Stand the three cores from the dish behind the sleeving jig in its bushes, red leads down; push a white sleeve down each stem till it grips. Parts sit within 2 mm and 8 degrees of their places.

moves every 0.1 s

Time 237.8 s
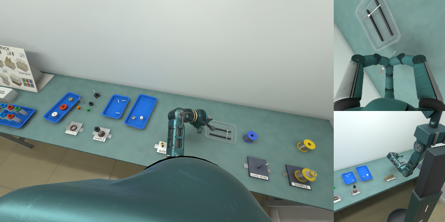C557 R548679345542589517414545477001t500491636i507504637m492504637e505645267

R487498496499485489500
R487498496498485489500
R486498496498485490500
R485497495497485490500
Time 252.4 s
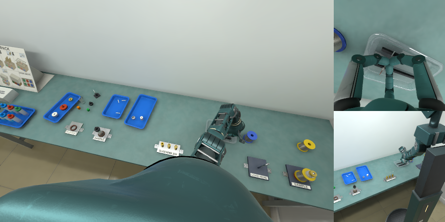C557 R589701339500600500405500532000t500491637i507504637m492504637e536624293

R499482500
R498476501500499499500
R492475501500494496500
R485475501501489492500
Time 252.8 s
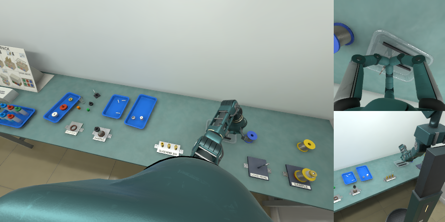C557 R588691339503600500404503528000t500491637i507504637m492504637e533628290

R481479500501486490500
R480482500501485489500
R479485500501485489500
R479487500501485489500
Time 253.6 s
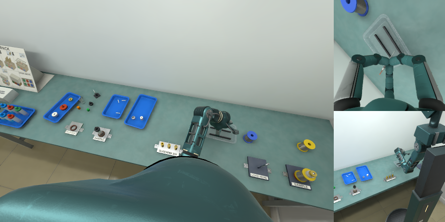C557 R571678340533594511407534485000t500491637i507504637m492504637e513643270

R477493498500485489500
R477493498499485489500
R476493498499485489500
R475494497499485489500
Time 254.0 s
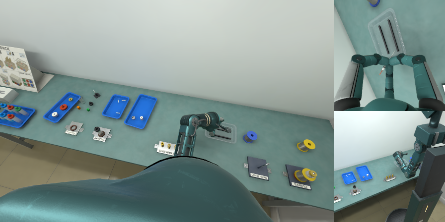C556 R563675339544588518418547467000t500491637i507504637m492504637e506646259

R475494497498486489500
R474494498497486489500
R472495498496486489500
R471495499495486488500
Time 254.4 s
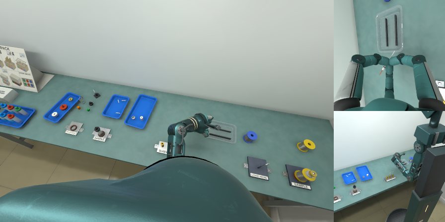C556 R550672338554580526439559447000t500491637i507504637m492504637e503647249

R470495500495487488500
R470495500494487488500
R469495501493488488500
R468496501492490487500
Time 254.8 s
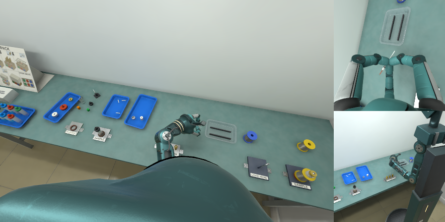C556 R537669338563571531463563432000t500491637i507504637m492504637e503648243

R468496501492490486500
R467496501492491486500
R466496500492492486500
R466496499492493485500
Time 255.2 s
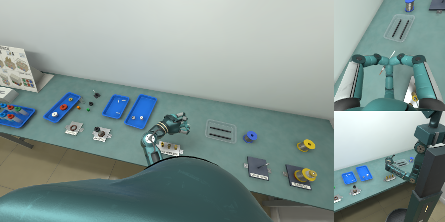C557 R522667338573560533486560421000t500491637i507504637m492504637e503648245

R467497497492493485500
R467498496492494485500
R468499495492494485500
R469500493492495484500
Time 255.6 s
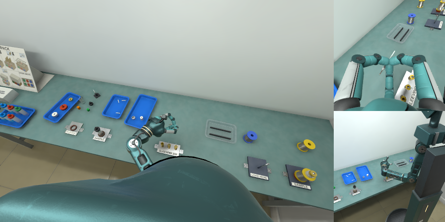C557 R508665337583545534508551414000t500491637i507504637m492504637e500647248

R470500491492495484500
R471501490492495484500
R474503489492496484500
R477504487492496484500
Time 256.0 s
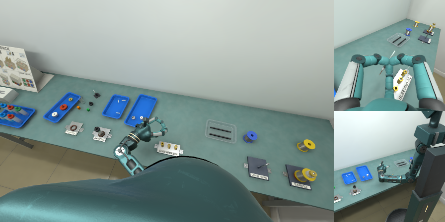C557 R496665332589527536525536410000t500491637i507504637m492504637e496647251

R481506484492496484500
R485508483492496484500
R488509482492497484500
R492511482492497484500
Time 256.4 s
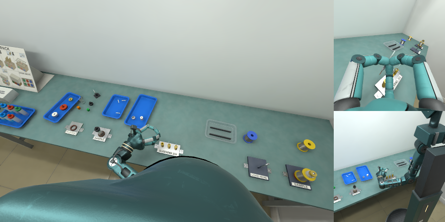C557 R489668326591511539536520409000t500491637i507504637m492504637e495647250

R500516485493497486500
R509520489494497488500
R513519496496498493500
R513515502
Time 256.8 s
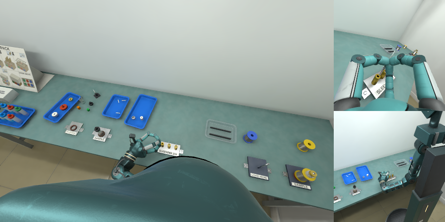C556 R491675320590496543543503410000t500491637i507504637m492504637e496647249

R508508503
R503502502
hold
R500500500
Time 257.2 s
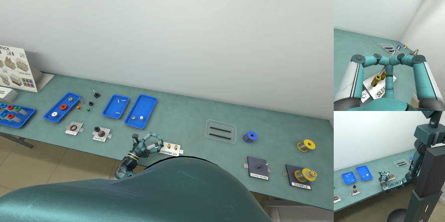C557 R493677321590496543543503410000t500491637i507504637m492504637e497647249

hold
hold
hold
R499504500500500501500
R499509499500500503500
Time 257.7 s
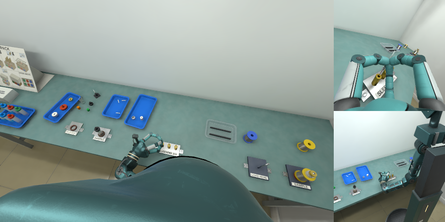C557 R493678321590497543543503410000t500491637i507504637m492504637e496647249

R499514499
R500516500
R500514500
R500510500
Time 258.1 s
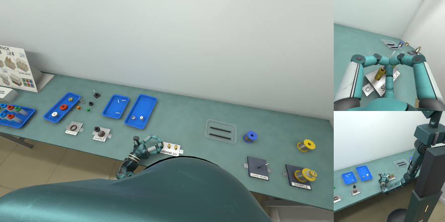C557 R493684321590498543543504410000t500491637i507504637m492504637e493647251

R500508500
R500507500
hold
hold
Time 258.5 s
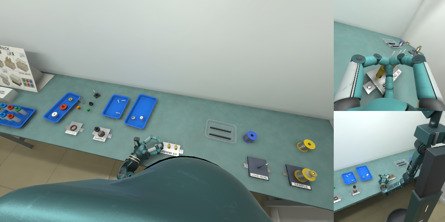C557 R493687321590499543543504410000t500491637i507504637m492504637e491646252

hold
hold
hold
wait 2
Rt500503498i496498497m504498497
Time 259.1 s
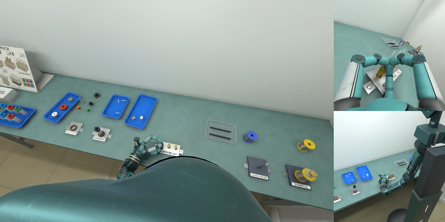C557 R493687321590499543543504410000t500491637i507504637m492504637e491646252

R500499500t500500499i500500498m501500498
R500498500t500496500i504503499m497502499
R500498500t500494500i506503500m495503500
Ri506503500m495503500
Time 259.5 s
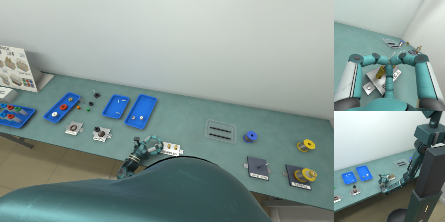C557 R493686321590499543543504410009t500487636i511506636m489506637e492646252

R499499500m496502500
Rm499501500
R500499500
Ri499500500
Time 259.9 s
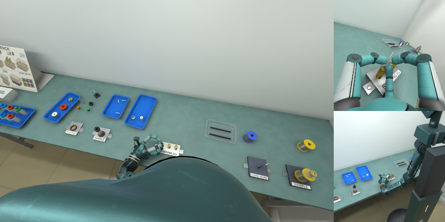C557 R493686321590499543543504410013t500485636i513508636m487508637e492646252

hold
hold
R493499497
R485498494
R478494495502501502500
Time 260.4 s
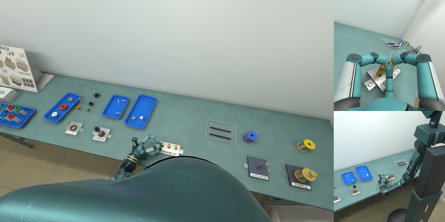C557 R490685320590499543543504410013t500485636i512507636m487508637e490646252

R475489500504502505500
R476483510507503509500
R481479519509504513500
R489478522510505515500
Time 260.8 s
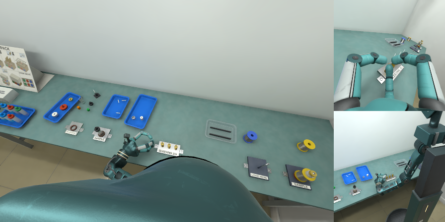C556 R481680322591505540539515409013t500485636i512507636m487508637e483644256

R496479522511505515500
R505481520511505514500
R512484518511504515500
R519488516511504515500
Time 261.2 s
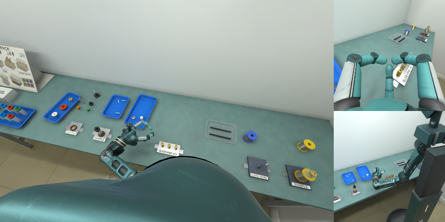C557 R480672331592520535526537411013t500485636i512507636m487508637e483644259

R525490513511505515500
R530492510510505514500
R533493508511505514500
R535494506511505514500
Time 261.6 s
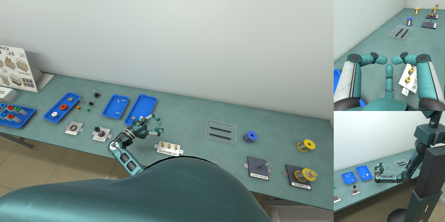C557 R493668337587537533507557418013t500485636i512507636m487508637e490646257

R536495503511505514500
R536496500511505514500
R535496498511505514500
R535497497511505514500
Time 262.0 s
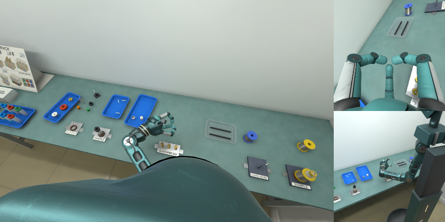C557 R509666338580550533486569428013t500485636i512507636m487508637e498647252

R535497496511506514500
R535497495511506514500
R535497495511506514500
R536498494510506514500
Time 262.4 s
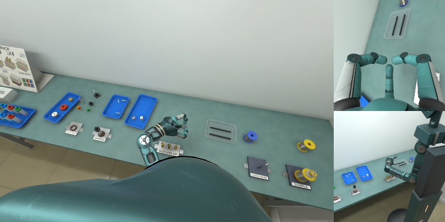C557 R522666336572560535467573440013t500485636i512507636m487508637e503648245

R536498493511506513500
R534497492511506513500
R531497492510506512500
R525498494508505509500
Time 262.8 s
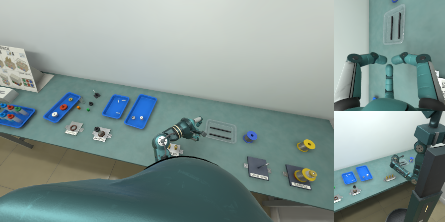C556 R539665333560569540445572458013t500485636i512507636m487508637e504647238

R517499497505503506500
R508500499502501503500
hold
hold
hold
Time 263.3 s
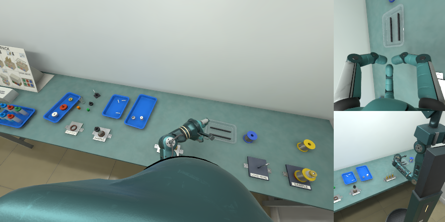C557 R543665332557571542440571463013t500485636i512507636m487508637e504647236

B499500506
B498500516
B496500528
R499499499 B494500539
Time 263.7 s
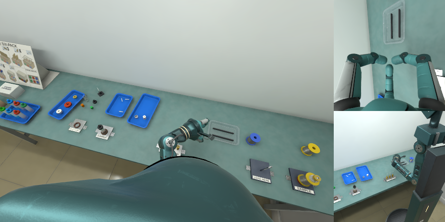C557 R543665332557571542440571462013t500485636i512507636m487508637e503647236

B492500548
R499499500 B491500557
R499500500 B490499564
B489499571
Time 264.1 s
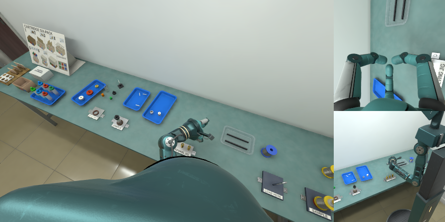C557 R543664332557571542440571463013t500485636i512507636m487508637e504647237

B488499574
B488499576
B488499578
B488499577
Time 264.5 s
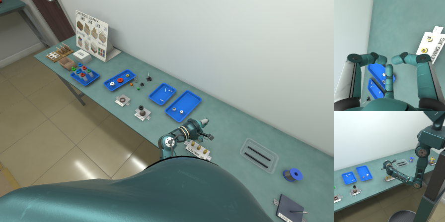C556 R543664332557571542440571462013t500485636i512507636m487508637e504647237

B488499575
B489499571
B490499566
B491499559
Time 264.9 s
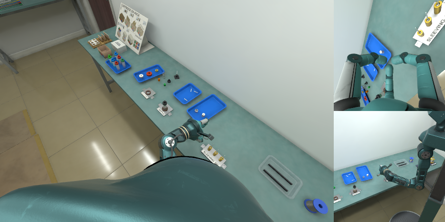C556 R543664332557571542440571463013t500485636i512507636m487508637e504647237

B492499550
B494499541
R501500500 B496499531
B497500520
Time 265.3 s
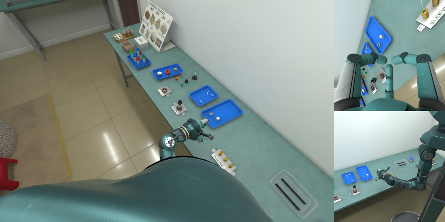C556 R543664332557571542440571463013t500485636i512507636m487508637e504647237

B499500508
R501500500 B506500502
B517500500
B530500501
